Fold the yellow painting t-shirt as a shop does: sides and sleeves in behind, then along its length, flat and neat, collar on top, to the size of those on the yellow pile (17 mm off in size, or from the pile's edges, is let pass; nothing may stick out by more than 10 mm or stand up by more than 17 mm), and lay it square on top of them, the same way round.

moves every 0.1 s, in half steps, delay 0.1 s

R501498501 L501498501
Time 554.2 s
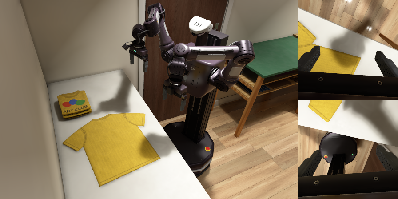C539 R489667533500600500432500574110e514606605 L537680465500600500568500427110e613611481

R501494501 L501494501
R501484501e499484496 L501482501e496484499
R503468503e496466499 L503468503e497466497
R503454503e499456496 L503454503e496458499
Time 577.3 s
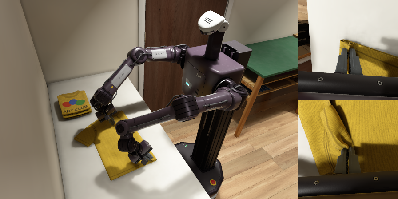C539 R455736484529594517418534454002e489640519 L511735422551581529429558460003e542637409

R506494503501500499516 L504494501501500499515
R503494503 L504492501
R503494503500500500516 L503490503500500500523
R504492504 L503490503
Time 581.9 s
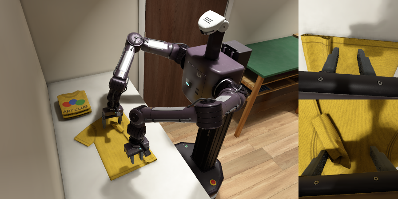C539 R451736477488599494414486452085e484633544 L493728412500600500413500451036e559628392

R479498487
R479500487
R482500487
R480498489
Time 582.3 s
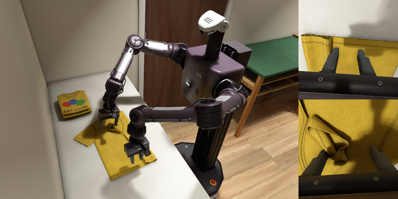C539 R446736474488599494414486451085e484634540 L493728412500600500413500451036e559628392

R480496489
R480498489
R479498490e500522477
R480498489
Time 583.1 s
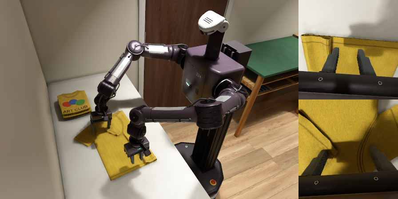C539 R436735468488599494414486451085e485639531 L493728412500600500413500451036e559628392

R482496490
R490486493501500499500
R497476500501500496500
R500466500501500496500
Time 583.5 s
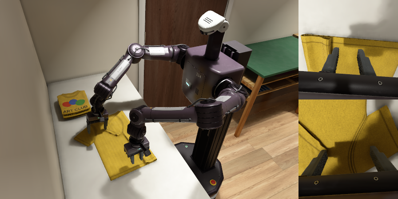C539 R433734467489599494413488451085e486639526 L493728412500600500413500451036e559628392

R501464501503500494500e508504475
R500466503504500496500
R501474501504500496500
R501484501
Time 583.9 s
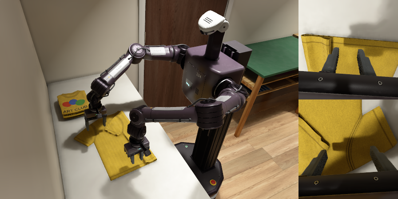C539 R432727467493600497413492451085e488638522 L493728412500600500413500451036e559628392

hold
hold
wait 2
L501498501
L500496500
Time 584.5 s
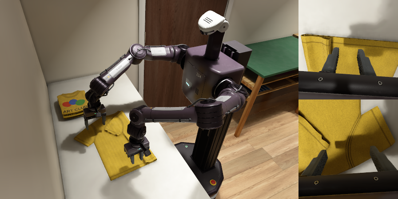C539 R432725466494600497413493451085e488638522 L493728412500600500413500451036e559628392

hold
hold
hold
B503500500
B510500500
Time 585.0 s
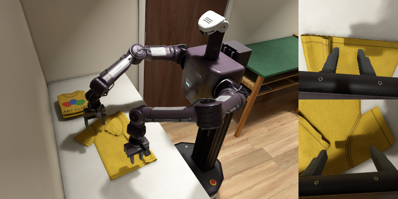C539 R432725466493600497413493451085e488638521 L493727412500600500413500451036e559628392

B520500500
B529500500
L497504500 B535500500
B536500501
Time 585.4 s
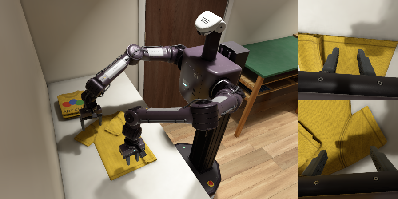C539 R423725462493600497413493451085e478639516 L484728408500600500413500451036e548628388

R506496503 B534500501
B528500500
B520500500
B509500500
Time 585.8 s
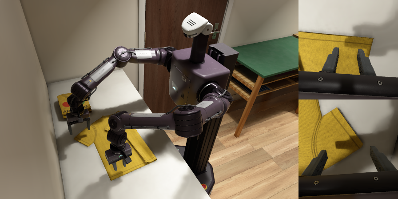C539 R409726455494600497413493451085e466638511 L470728401500600500413500451036e537628382

hold
hold
hold
hold
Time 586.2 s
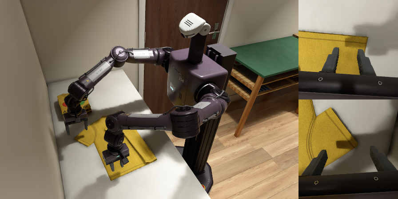C539 R410725456493600497413493451085e465638511 L471727401500600500413500451036e537628382

hold
hold
hold
hold
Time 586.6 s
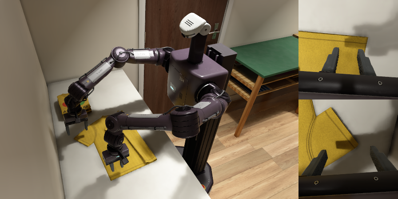C539 R409726455494600497413493451085e465638511 L470728401500600500413500451036e537628382

R503500503500500500496 L500500500
R500506503501500499486 L497502497
R500510503 L494506494
R500512503500500497473 L491508492
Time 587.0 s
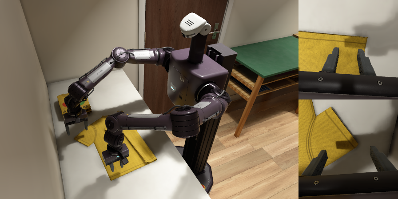C539 R409727455494600498413494451073e466639509 L469729400500600500413500451036e536629382

R499514507501500496500 L491508492
R499516507501500496484 L491510492
R499518504501500496500 L493512493
R501520504501500496488 L494514494
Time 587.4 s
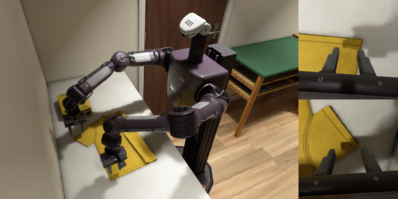C539 R408730456497600499413497451043e468644504 L467731398500600500413500451036e534631383

R504520504 L496516496
R503518506501500499500 L499516499
R506518506 L501516501
R507516504 L501516501
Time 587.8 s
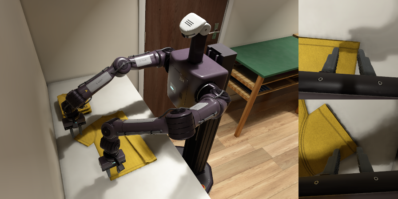C539 R407735456500600500413500451032e470649500 L466735397500600500413500451036e533633383

R506516506 L501514501
R506514506 L501512501
R506508506 L501510501
R506504506 L503506503
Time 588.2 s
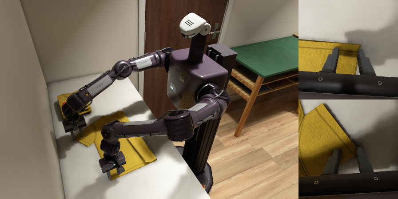C539 R407738456500600500413500451032e470651499 L466738397500600500413500451036e532635383

R506502506
hold
hold
hold
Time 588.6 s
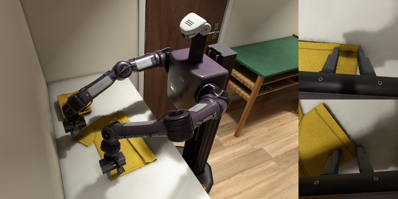C539 R407739456499600500413499451032e470652499 L466739397500600500413500451036e532635383

hold
R509500506500500500495 L503500503500500500495
R509500506500500500490 L506500503500500500490
R510500507500500500490 L507500504
R510500507500500500490 L507500504500500500490
R510500507 L507500504500500500490
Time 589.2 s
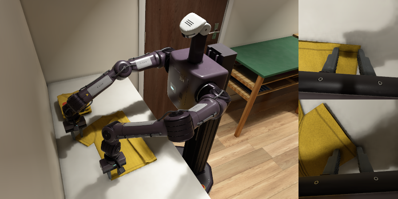C539 R408739456500600500413500451024e469651501 L467739398500600500413500451027e533635383

R507500507500500500493 L506500503499500501490
R510500507 L507500504
R510500507500500500490 L507500504500500500497
R510500507 L507500504
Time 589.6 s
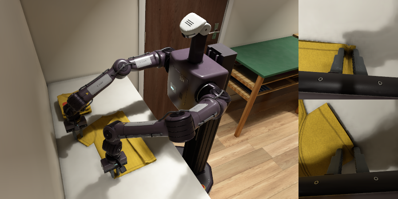C539 R409739457500600500413500451015e468650502 L468739398500600500413500451013e533635382

R509500506500502500497 L506500503500500500496
R507500507 L506500503
R510500507500500500497 L507500504500500500497
R510500507 L507500504
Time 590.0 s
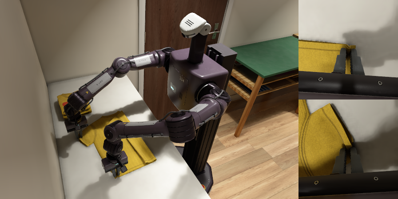C539 R410739457500600500413500451004e467649504 L469739399500600500413500451004e534635382

R507500507500500500503 L506500503500500500503
R506500506
hold
hold
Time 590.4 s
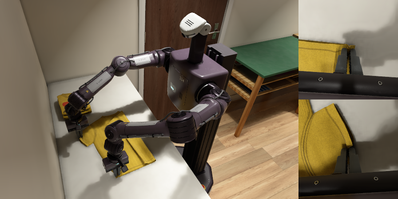C539 R410739458500600500413500451003e467648505 L470738399500600500413500451006e534635381

R504500504500500500495 L503500503500500500495
hold
hold
hold
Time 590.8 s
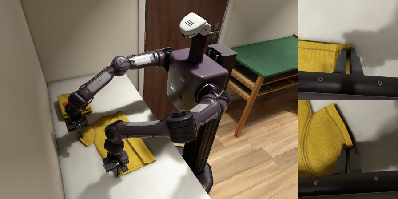C539 R410739458500600500413500451002e467648505 L470738399500600500413500451003e534635381

hold
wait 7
R504492504497500503500 L501498501497500503500
R506482506496500504500 L501494501497500506500
R506474506496500504500 L501492501497500506500
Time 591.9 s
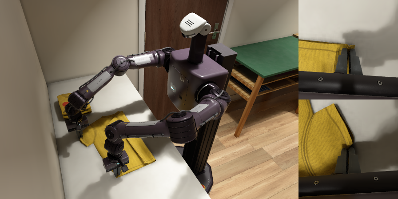C539 R411737458498600499413498451002e465646509 L470738399498600499413498451003e535634381

R509470506497500506500 L503490503497500506500
R511468506496500507500 L504490501496500507500
R513468507496500507500 L504488501494500509500
R514466508496500507500 L504486504494500509500
